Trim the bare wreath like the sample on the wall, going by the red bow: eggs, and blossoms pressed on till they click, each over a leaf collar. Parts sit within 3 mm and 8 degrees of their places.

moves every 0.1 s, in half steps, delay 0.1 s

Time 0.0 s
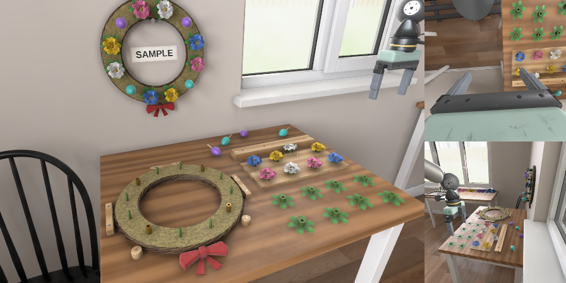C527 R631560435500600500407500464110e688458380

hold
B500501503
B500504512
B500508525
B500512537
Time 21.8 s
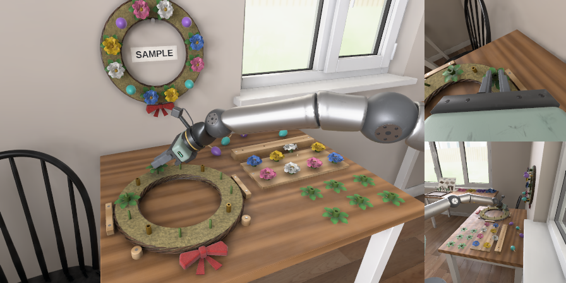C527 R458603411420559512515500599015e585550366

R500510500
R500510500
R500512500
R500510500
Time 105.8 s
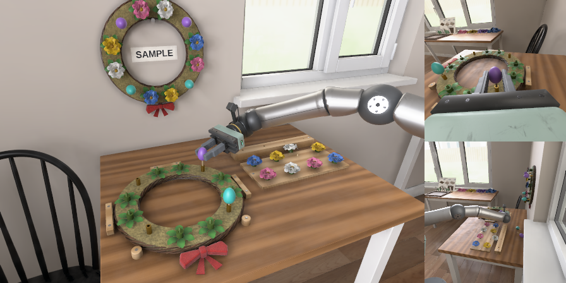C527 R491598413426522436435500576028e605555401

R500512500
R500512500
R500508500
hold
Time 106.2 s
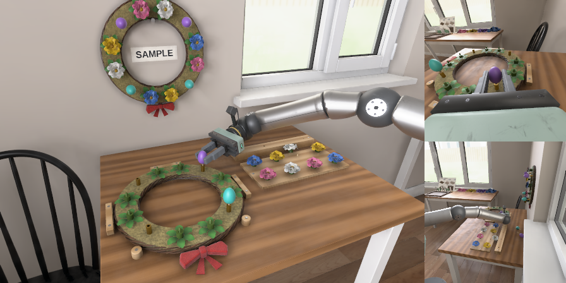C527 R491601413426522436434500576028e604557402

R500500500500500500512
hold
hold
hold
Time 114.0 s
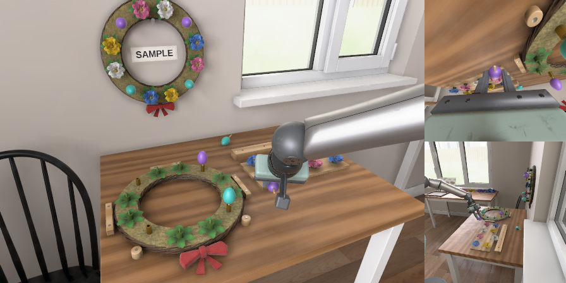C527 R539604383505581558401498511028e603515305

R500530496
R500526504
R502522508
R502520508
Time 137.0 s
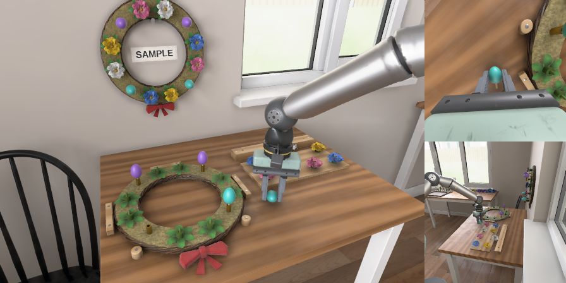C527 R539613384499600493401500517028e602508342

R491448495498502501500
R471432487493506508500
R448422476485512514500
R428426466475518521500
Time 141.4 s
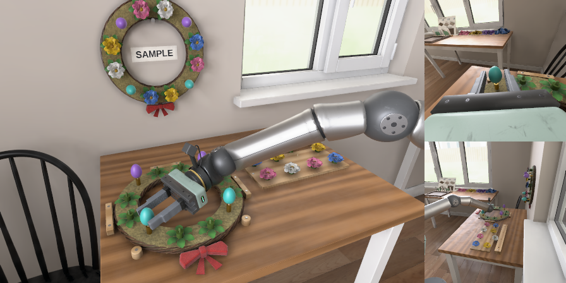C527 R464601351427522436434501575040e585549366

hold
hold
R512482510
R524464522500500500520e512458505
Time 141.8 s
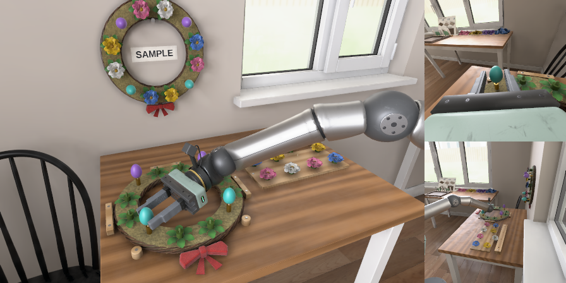C527 R464601351427522436434501575040e586547366

R536452533
R548454543502496499500
R567456559505492497500
R581468570510488493500
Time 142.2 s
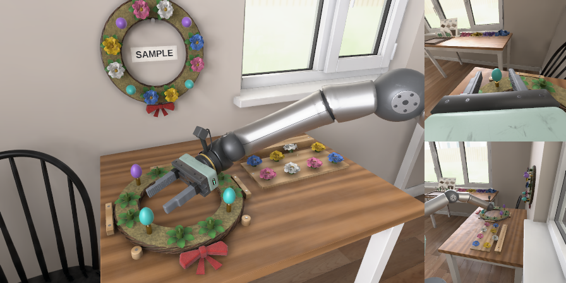C527 R473591360428523435433500574060e592534370

R590478574512484492500
R592486575513482491500e530464525
R595492576515480490500e528472524
R595496576514478489500e526484530
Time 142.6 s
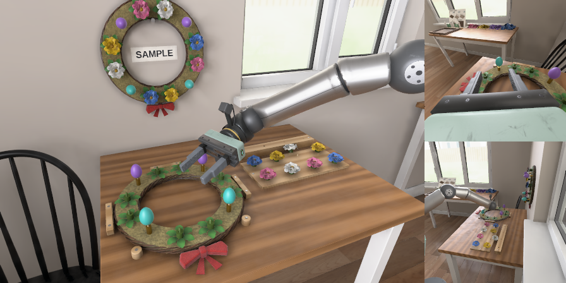C527 R491586374435531431426498568060e598526375

R597500580513476489500e525492532
R596504578513476491500
R596508578515476490500
R598514577514476489500
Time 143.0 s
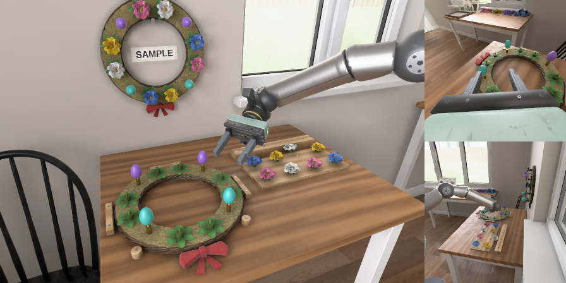C527 R515586393452545425415497553060e605523383

R599520574513476489500
R595526572513476491500
R584538557510480493500
R566550539506486495500
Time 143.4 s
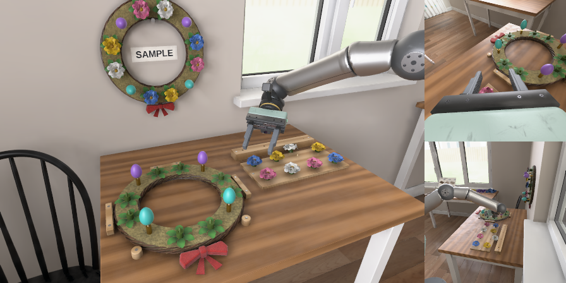C527 R533590407466554423408498539060e608524389

R534550515503492496500
R508538494e488514497
R499522489
hold
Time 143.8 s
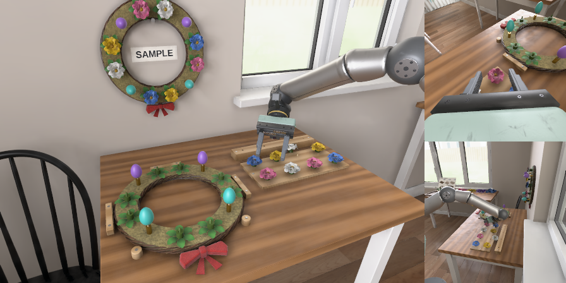C527 R542600410473557422406500533060e608528391

hold
hold
hold
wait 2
R496514493
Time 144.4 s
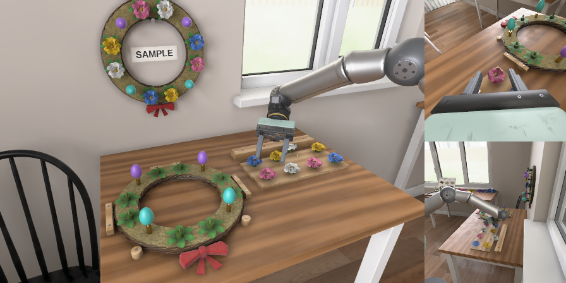C527 R542600410473557422406500533060e608528391

R493528486
R491534482
R494532483
R496530487
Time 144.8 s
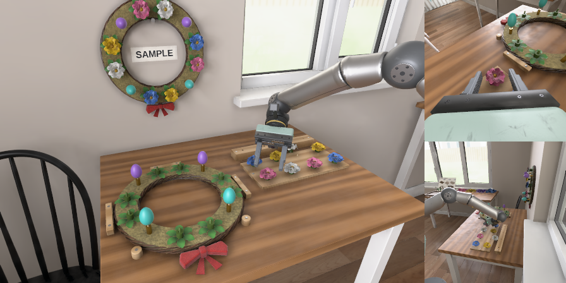C527 R540607407473557422406500533060e606530390

R497524488
R499514494
R499504498
hold
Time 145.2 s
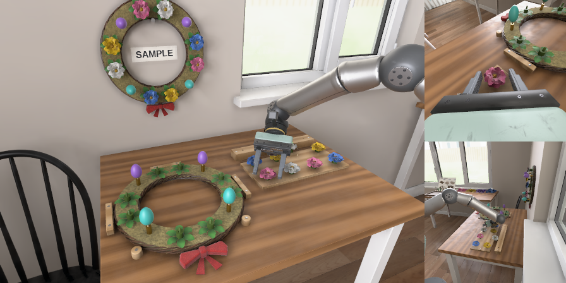C527 R540610405473557422406500533060e605531390

R500500500500500500478
hold
hold
hold
hold
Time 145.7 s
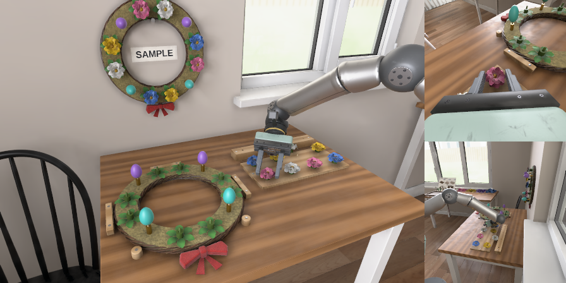C527 R540610405473557422406500533043e605531390

hold
hold
hold
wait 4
R500484500
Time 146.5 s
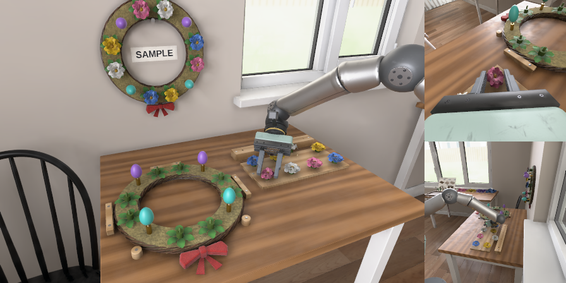C527 R540610405473557422406500533039e605531390

R498466501
R494452501
R487444500502504499500
R462432501505514497500
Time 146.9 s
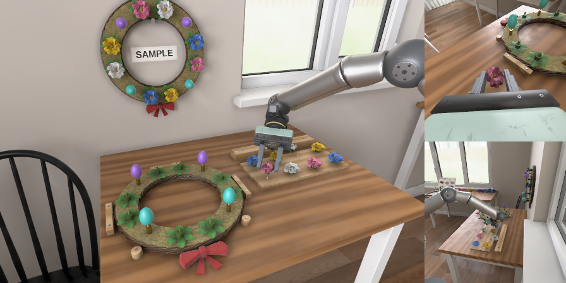C527 R539604405473557422406500533039e606528389

R436428500506526495500
R412440503508538494500
R401454506511548495500
R395466504511554495500e483482452
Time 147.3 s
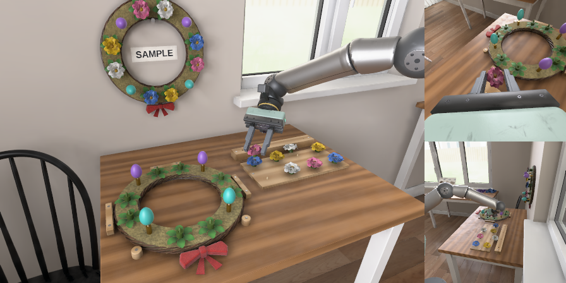C527 R527589406461562431413501550039e607522384

R396476506507556496500
R396484506506556499500
R398490510505556502500
R397496508504556505500
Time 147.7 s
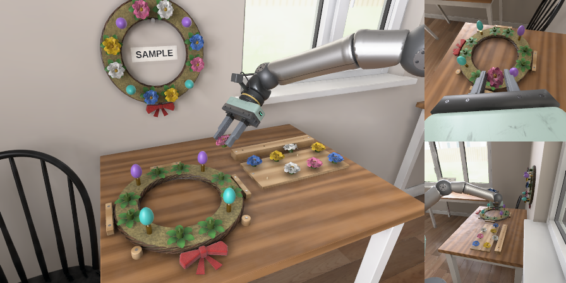C527 R504584407440567456440500580039e603520375

R398504510504556507500
R397508508502556508500
R396516511501554511500
R396526511500552513500
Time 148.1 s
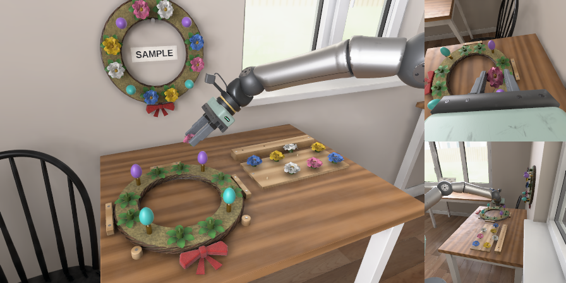C527 R481583409425565485478497597039e596524366

R401538511500548513500
R420548506502534513500
R444558503502520508500
R470552503500510504500
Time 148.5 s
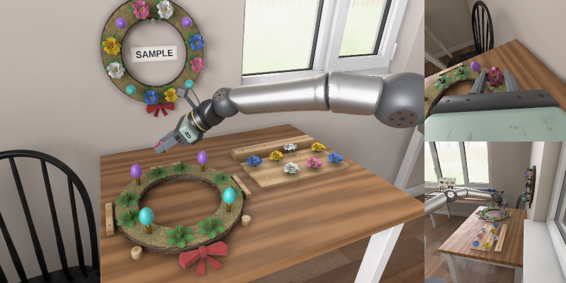C527 R460592412419557512512497599039e584547361

R487542500
R498520501
R500508500
hold
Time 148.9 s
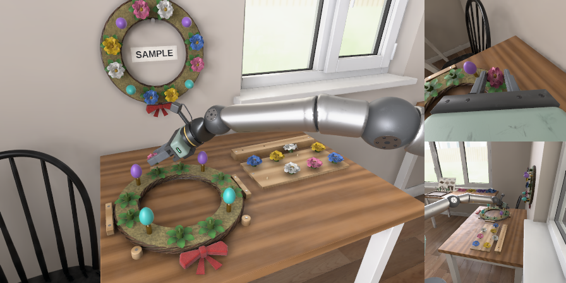C527 R457599412419557514515497599039e584551362

hold
hold
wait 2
R502506499506500499500
R503512501511500499500
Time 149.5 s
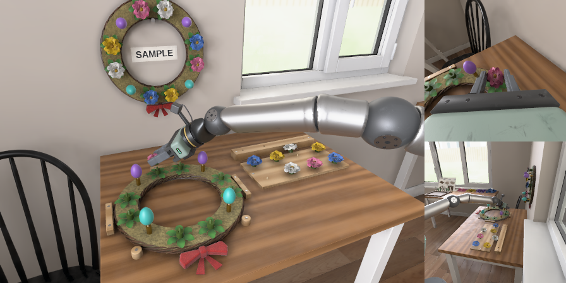C527 R457599412419556514515497599039e584551362

R502514499
R501514502
R501514502
R501516502
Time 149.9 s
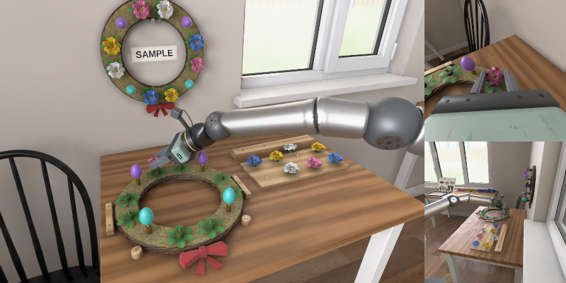C527 R457602411419556516515493599039e583551361

hold
hold
hold
hold
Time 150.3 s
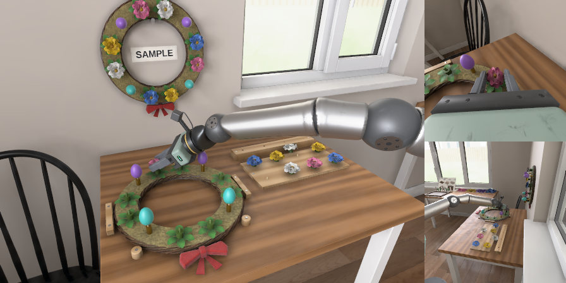C527 R457604411419556516515493599039e583551361

hold
hold
R501502502500500500519
hold
hold
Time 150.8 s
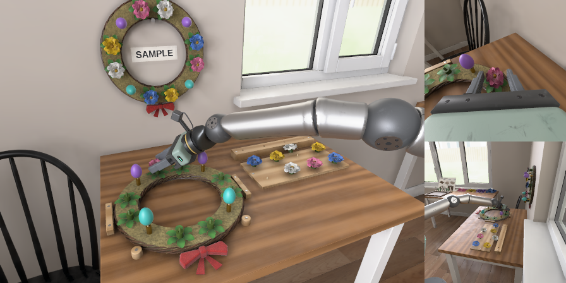C527 R457604412419556516515493599058e583551361

hold
R499490498
R501476497
R504466498
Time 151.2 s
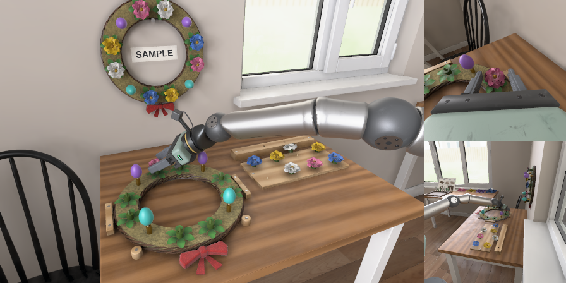C527 R457602412419556516515493599058e583550361

R506468499
R504478498e500488487
Re499498489
R500498500
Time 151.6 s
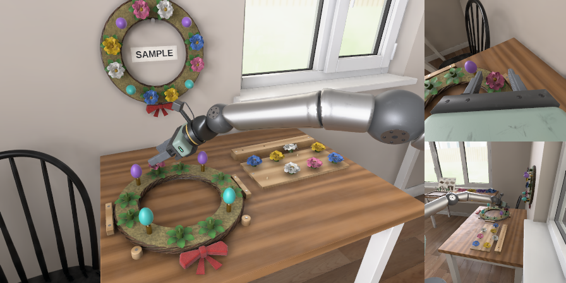C527 R458597411419556516515493599058e584547359

hold
R500500500500500500460
R499502498502500499460
R500500500502500499460
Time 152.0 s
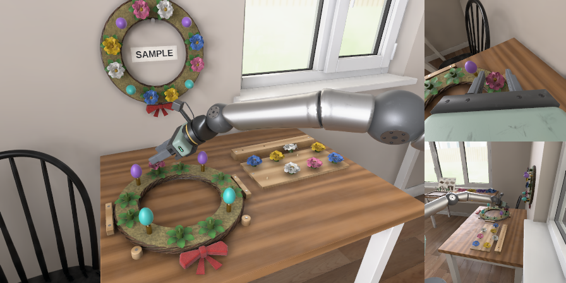C527 R458597411419556517515492599018e584547359

R500498500500500500482
hold
hold
R500504500
R500512500
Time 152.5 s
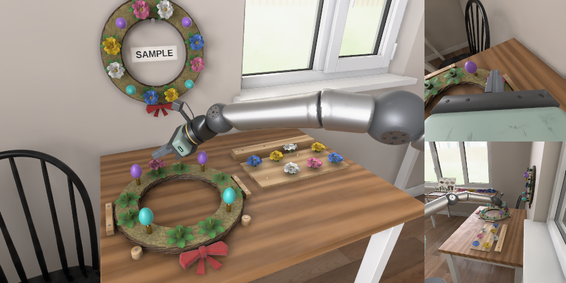C527 R458597411419556517515493599000e584547359

R500518500
R500518500
R500520500
R501528502
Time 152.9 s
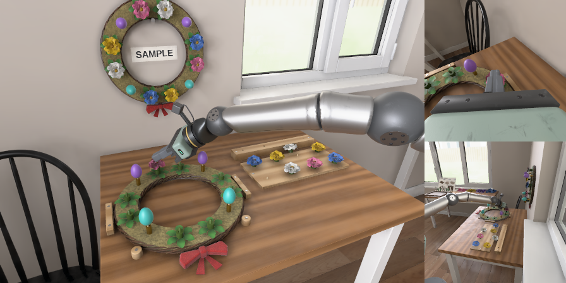C527 R458598411419556517515492599000e584548359

R501530502
R502528504
R502520504
R502506504
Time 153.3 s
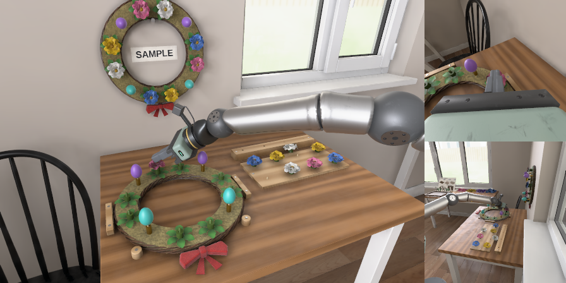C527 R458599411418554517515492599000e584548359

R501492502
R500480500
R500476500
R500488500
